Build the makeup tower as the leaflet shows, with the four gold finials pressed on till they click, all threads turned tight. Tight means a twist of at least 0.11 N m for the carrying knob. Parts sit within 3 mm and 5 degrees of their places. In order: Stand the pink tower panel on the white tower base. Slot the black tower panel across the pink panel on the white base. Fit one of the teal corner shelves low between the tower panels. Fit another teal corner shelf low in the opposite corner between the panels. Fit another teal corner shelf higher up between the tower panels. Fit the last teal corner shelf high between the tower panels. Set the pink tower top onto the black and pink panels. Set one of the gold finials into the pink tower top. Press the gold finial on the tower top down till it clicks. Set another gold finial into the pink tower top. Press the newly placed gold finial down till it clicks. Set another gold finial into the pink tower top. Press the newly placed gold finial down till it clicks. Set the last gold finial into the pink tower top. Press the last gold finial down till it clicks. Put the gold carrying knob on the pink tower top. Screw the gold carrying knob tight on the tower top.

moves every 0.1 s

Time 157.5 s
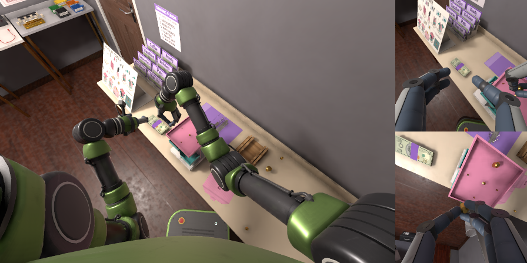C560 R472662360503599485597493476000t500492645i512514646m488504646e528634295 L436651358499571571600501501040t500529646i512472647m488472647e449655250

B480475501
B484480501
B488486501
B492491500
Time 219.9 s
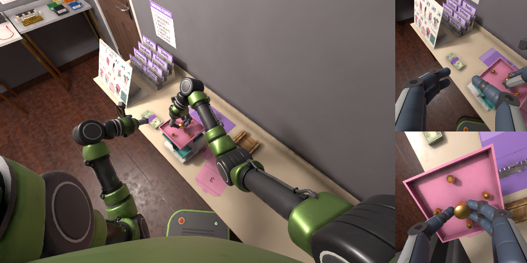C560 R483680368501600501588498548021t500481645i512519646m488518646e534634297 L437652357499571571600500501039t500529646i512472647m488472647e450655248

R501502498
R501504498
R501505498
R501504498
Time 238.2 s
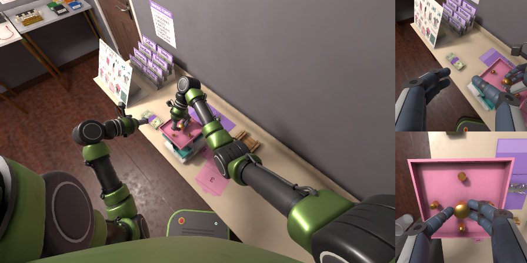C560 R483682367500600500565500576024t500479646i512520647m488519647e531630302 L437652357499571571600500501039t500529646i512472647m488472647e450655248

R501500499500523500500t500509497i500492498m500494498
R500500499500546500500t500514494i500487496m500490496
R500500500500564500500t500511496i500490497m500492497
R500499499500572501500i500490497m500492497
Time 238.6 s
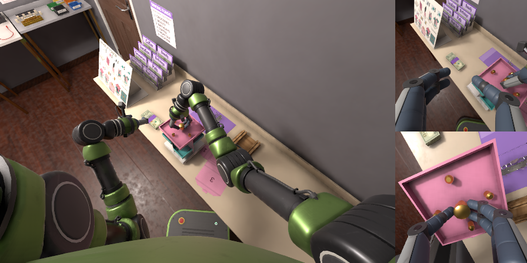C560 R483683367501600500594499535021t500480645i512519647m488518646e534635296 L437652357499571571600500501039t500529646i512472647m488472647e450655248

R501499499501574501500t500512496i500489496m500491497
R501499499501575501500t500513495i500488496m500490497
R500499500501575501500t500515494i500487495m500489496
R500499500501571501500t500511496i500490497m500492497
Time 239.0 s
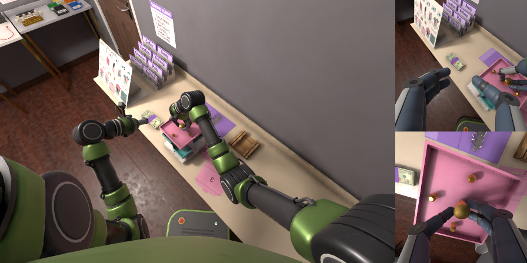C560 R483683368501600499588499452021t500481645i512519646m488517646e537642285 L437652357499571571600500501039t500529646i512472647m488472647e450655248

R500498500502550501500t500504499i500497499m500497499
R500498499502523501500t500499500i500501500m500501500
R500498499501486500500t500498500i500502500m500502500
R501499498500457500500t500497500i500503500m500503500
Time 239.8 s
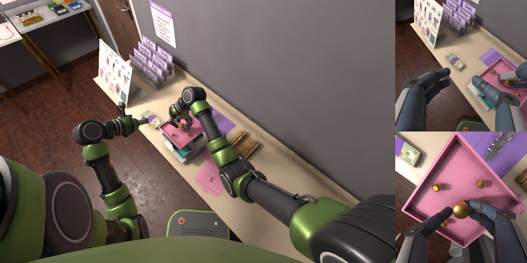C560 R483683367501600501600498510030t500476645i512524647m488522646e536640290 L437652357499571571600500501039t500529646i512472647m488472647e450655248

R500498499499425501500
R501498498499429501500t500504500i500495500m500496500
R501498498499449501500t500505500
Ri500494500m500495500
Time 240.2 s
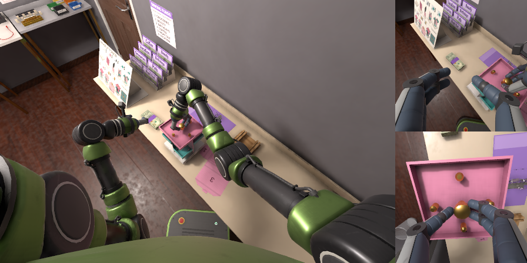C560 R483682367500600501568499573025t500479645i512521647m488520647e532631300 L437652357499571571600500501039t500529646i512472647m488472647e450655248

Rt500505500i500499500m500495500
R501499499500502500500t500502499i500497499m500499500
R501500499500523500500t500508497i500492497m500495498
R500500500500546500500t500513495i500488496m500491497
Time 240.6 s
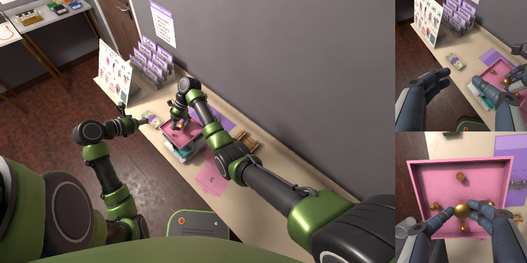C560 R483682367500600500574499567022t500480645i512520647m488519646e532630301 L437652357499571571600500501039t500529646i512472647m488472647e450655248

R500500500500564500500t500515494i500487496m500489496
R500499499500572500500i500487496m500489496
R501499499501574501500
R500499499501575501500
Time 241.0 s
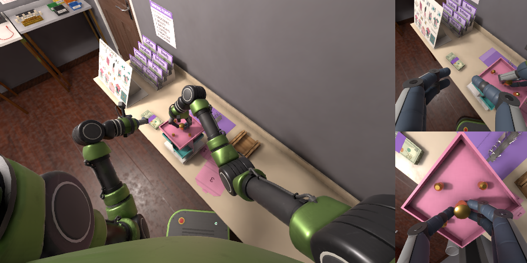C560 R483683367501600500600498493021t500481645i512519647m488518646e536639291 L437652357499571571600500501039t500529646i512472647m488472647e450655248

R500499499501575501500
R500499500501571501500
R500499500502551501500
R500499500502528501500
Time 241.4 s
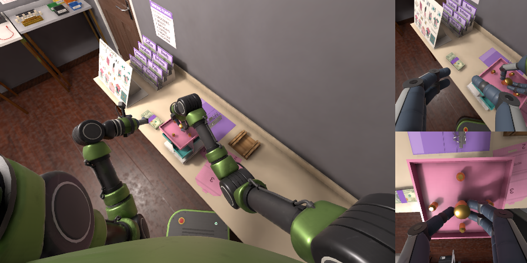C560 R483683368500600500570500429021t500481645i512519647m488518646e537644282 L437652357499571571600500501039t500529646i512472647m488472647e450655249

hold
hold
hold
hold
R501498498500499500500t500507498i500493498m500495498
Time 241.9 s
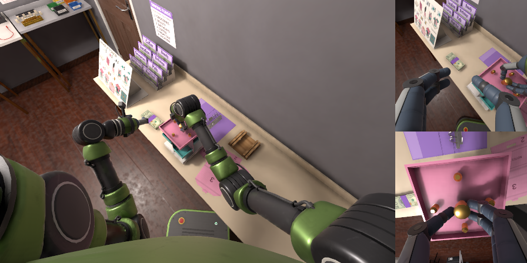C560 R482683368500600500567500425021t500481645i512519647m488518646e537644281 L437652357499571571600500501039t500529646i512472647m488472647e450655248

R502498498500495500500t500501500i500499500m500499500
R502498498500476500500t500499500i500502500m500502500
R502499498500454500500t500498500i500503500m500503500
R501499498500436500500t500497500i500503500m500503500
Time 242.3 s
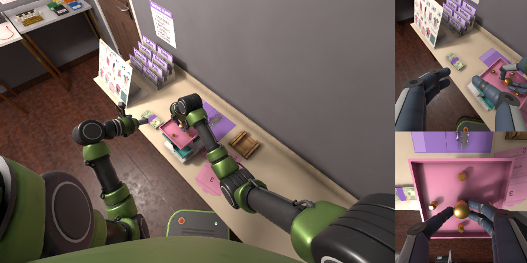C560 R483682368501600500581499441025t500478645i512521647m488520646e537644283 L437652357499571571600500501039t500529646i512472647m488472647e450655249

R501499498500428500500
R501498499500425501500t500499499
R501498499499425501500i500501500m500502500
R500498499499425501500t500499500
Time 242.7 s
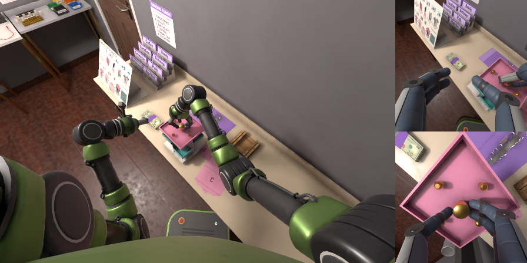C560 R483683367501600501598498520029t500477645i512523647m488522646e536638293 L437652357499571571600500501039t500529646i512472647m488472647e450655248

R500498498499429501500t500503501i500495500m500496500
R500498498499449501500i500494500
R501499498t500504500
Rt500502500i500499499m500495500
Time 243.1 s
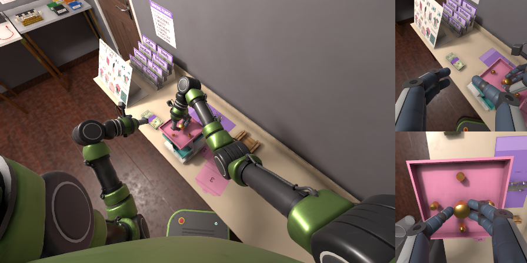C560 R483682367500600500566500575024t500478646i512520647m488519646e531630301 L437652357499571571600500501039t500529646i512472647m488472647e450655248

R501499499500502500500t500503499i500496499m500499500
R501500499500523500500t500509497i500492497m500495498
R500500499500546500500t500514495i500487496m500491497
R500500499500564500500t500515494i500487496m500489496
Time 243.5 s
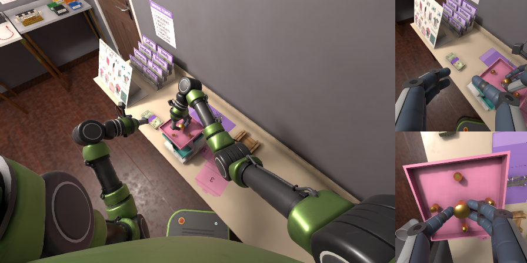C560 R483683367501600500579499561021t500480645i512519647m488518646e533632299 L437652357499571571600500501039t500529646i512472647m488472647e450655248

R500499499501572501500i500487496
R501499499501574501500
R501499499501575501500
R500499500501575501500
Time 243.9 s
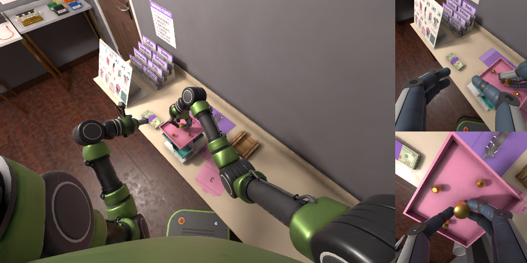C560 R483683367501600499599499483021t500480645i512519647m488517646e537641288 L437652357499571571600500501039t500529646i512472647m488472647e450655248

R500499500501571501500t500510496i500490497m500492497
R500498500502551501500t500504499i500497499m500497499
R500498500502524501500t500499500i500501500m500501500
R500498499501486500500t500498500i500502500m500502500
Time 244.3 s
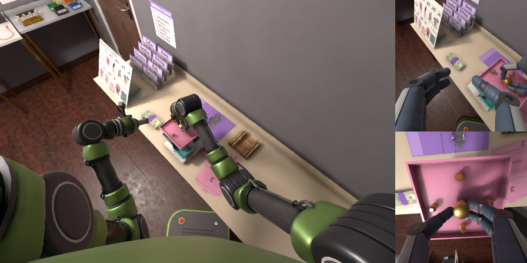C560 R483683368500600500569500428023t500479645i512520647m488518646e537644282 L437652357499571571600500501039t500529646i512472647m488472647e450655249

R501499498500456500500t500497500i500503500m500503500
R501499498500436500500i500503500m500503500
R501499499500428501500
R500498499500426501500
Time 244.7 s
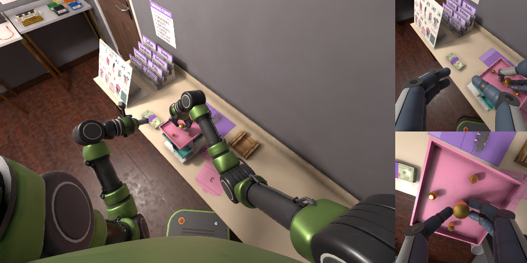C560 R483683367501600500598499478029t500476645i512523647m488521646e537641287 L437652357499571571600500501039t500529646i512472647m488472647e450655249

R500498499500425501500i500501500m500502500
R500498498500425501500t500499500m500502500
R501498498499429501500t500503500i500495499m500496500
R501498498499449501500t500504500
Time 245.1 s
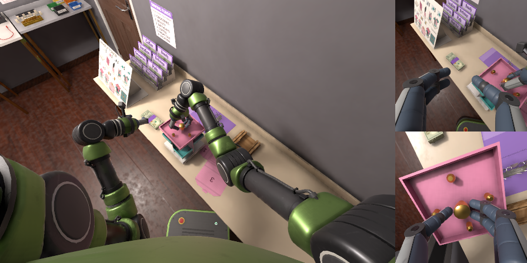C560 R483683367501600501581499559029t500476645i512523647m488522646e533633298 L437652357499571571600500501039t500529646i512472647m488472647e450655248

R501499498i500495500
Rt500504500i500501500m500495500
R501499499500502500500t500501500i500498500m500499500
R501500499500523500500t500507498i500493498m500495498
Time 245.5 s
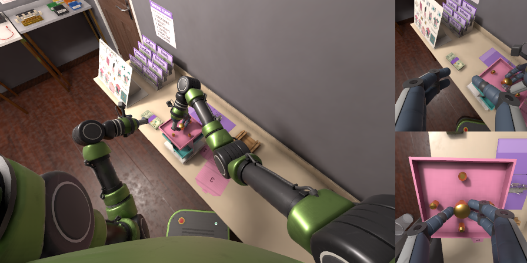C560 R483682367500600500565500576024t500479645i512521647m488519647e531629302 L437652357499571571600500501039t500529646i512472647m488472647e450655248

R500500500500546500500t500512495i500489496m500491496
R500500499500564500500t500510496i500492497m500493497
R500499499500572500500t500510497i500492498m500492498
R501499499501574501500t500511496i500491497m500491497
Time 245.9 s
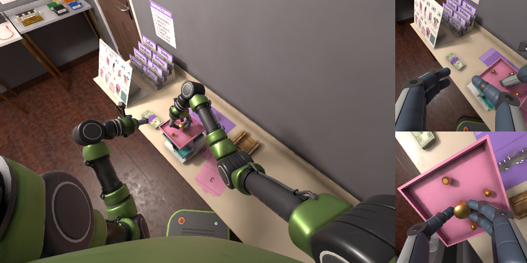C560 R483683367501600500597499525021t500480645i512520646m488518646e535637294 L437652357499571571600500501039t500529646i512472647m488472647e450655248

R500499499501575501500t500512496i500489497m500490497
R500499499501575501500t500514495i500488496m500489496
R500499500501571501500
R500499500502551501500
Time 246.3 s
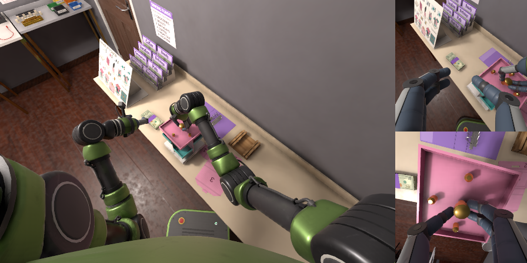C560 R483683368501600499583499444021t500480645i512519646m488517646e537643283 L437652357499571571600500501039t500529646i512472647m488472647e450655248

hold
hold
hold
hold
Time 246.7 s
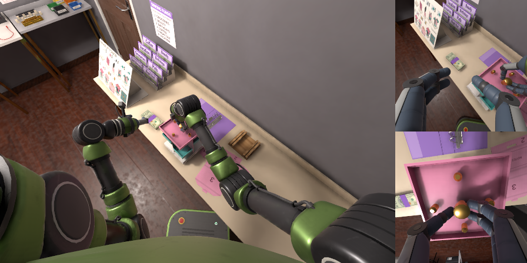C560 R482683368500600500567500426021t500480645i512519646m488517646e537644281 L437652357499571571600500501039t500529646i512472647m488472647e450655248

hold
R501498499500500500500t500507498i500494499m500495499
R502498499500497500500t500501500i500499500m500499500
R502498499500477500500t500499500i500501500m500502500
R502499499500454500500t500497500i500503500m500503500
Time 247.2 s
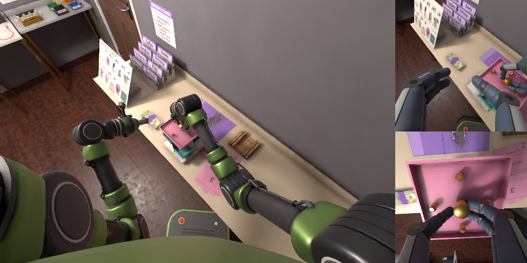C560 R483683368501600500576499435024t500478645i512521647m488519646e537644282 L437652357499571571600500501039t500529646i512472647m488472647e450655249

R501499498500436500500
R501499498500428501500m500502500
R500499499500426501500
R500498499500425501500
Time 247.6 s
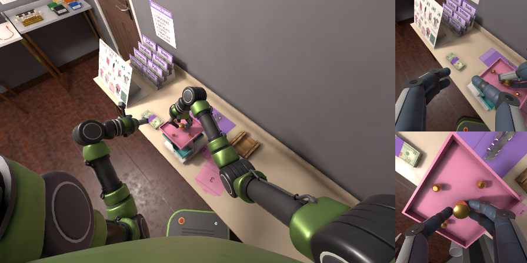C560 R483683367501600500600499509028t500477645i512523647m488521646e537640290 L437652357499571571600500501039t500529646i512472647m488472647e450655248

R500498499499425501500
R501498498499429501500t500503500i500496500m500496500
R501498498499449501500t500504500i500495500
R501499498i500495500m500496500
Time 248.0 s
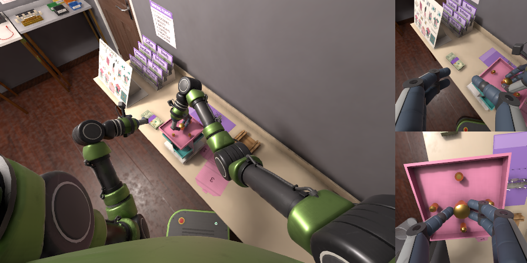C560 R483683367500600500568500573024t500479645i512520647m488519647e532631301 L437652357499571571600500501039t500529646i512472647m488472647e450655248

Rt500499500i500499500m500501500
R501499499500502500500t500505498i500495498m500496499
R501500499500520500500t500511496i500491496m500492497
R500500499500539500500t500513496i500490497m500491497
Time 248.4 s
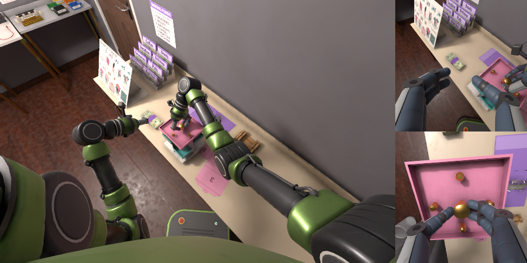C560 R483683367500600500573500568021t500480645i512519646m488517646e532630301 L437652357499571571600500501039t500529646i512472647m488472647e450655248

R500499499500553500500t500509497i500492498m500494498
R500499499500556501500t500509497m500493498
R501499499500542501500t500510497i500491497
Ri500490497m500492498
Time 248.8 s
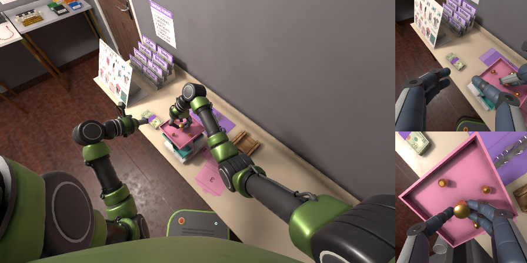C560 R483683367500600500598500519021t500480645i512519646m488517646e536637293 L437652357499571571600500501039t500529646i512472647m488472647e450655248

Rt500511496m500491497
hold
Rt500512496
Ri500489497
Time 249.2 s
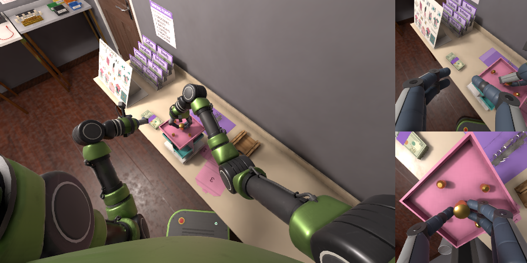C560 R483683367500600500599500515021t500480645i512519646m488517646e536638292 L437652357499571571600500501039t500529646i512472647m488472647e450655248

R500499499500504500500m500491497
R500499499500512500500t500513495i500489496
R500499499501519500500
R500499499501523500500i500488496m500490496
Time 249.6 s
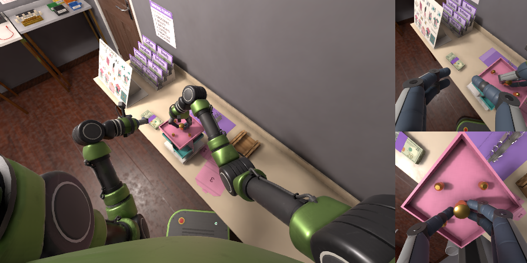C560 R482683367500600500600500502021t500480644i512519646m488517646e536639291 L437652357499571571600500501039t500529646i512472647m488472647e450655248

R500499499501524500500
R501499499500525501500
R501499499500525501500
R501499499500525501500
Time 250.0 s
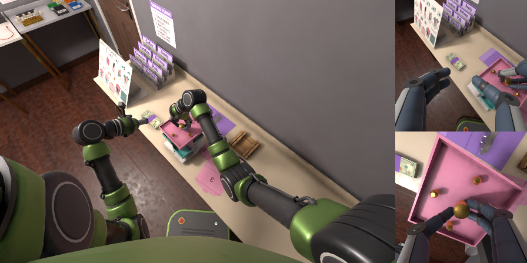C560 R482683368500600500596500473021t500480644i512519646m488517646e537642287 L437652357499571571600500501039t500529646i512472647m488472647e450655248

R501499499500525500500
R501499499500525500500
R501499500501525500500
R501499500501524500500
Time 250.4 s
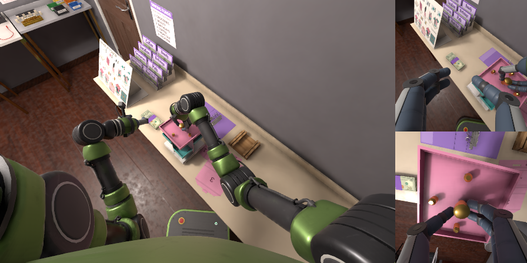C560 R483683368500600500585500447020t500480644i512519646m488517646e538643284 L437652357499571571600500501039t500529646i512472647m488472647e450655248

R500499499501520500500
R501499499500513500500
hold
hold
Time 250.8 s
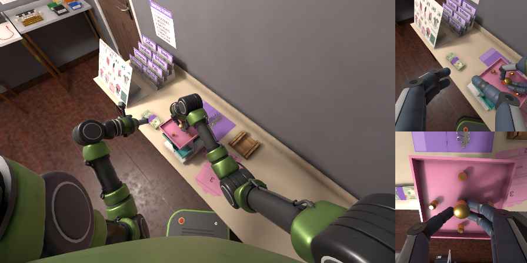C560 R482683368500600500577500436020t500480644i512519646m488517646e537644282 L437652357499571571600500501039t500529646i512472647m488472647e450655248

R501499499500500500500
hold
hold
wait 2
R501499499500504500500
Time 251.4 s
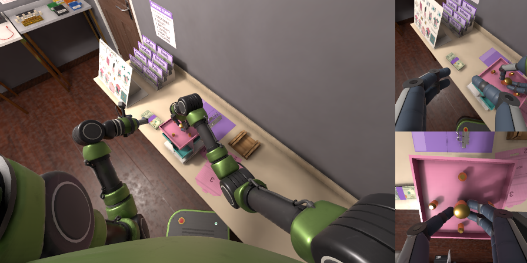C560 R482683368500600500577500436020t500480644i512519646m488517646e537644282 L437652357499571571600500501039t500529646i512472647m488472647e450655248

R501499499501508501500
R501499499501511501500
R501499499501511501500
R501499499500508500500
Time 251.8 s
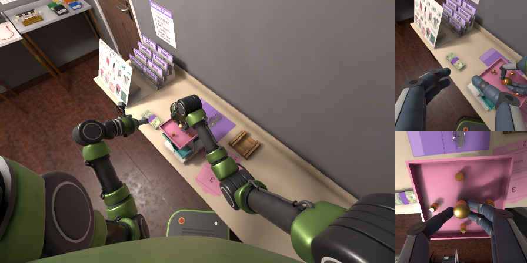C560 R482683368500600500570501428020t500480644i512519646m488517646e537644281 L437652357499571571600500501039t500529646i512472647m488472647e450655248

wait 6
Rt500506498i500494498m500495499
Rt500499500i500499500m500499500
Rt500499500i500502500m500501500
Rt500498500i500503500m500503500
Rt500497500i500504500m500504500
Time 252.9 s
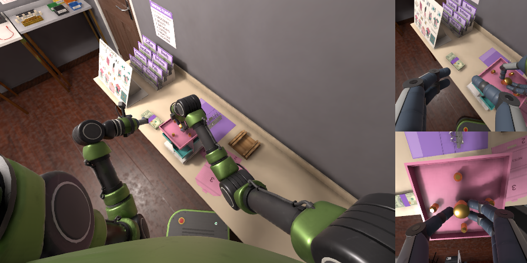C560 R482683368500600500568500427024t500478645i512521647m488518646e537644281 L437652357499571571600500501039t500529646i512472647m488472647e450655249

Rt500492500i500508500m500510500
Rm500509500
Rt500495501
hold
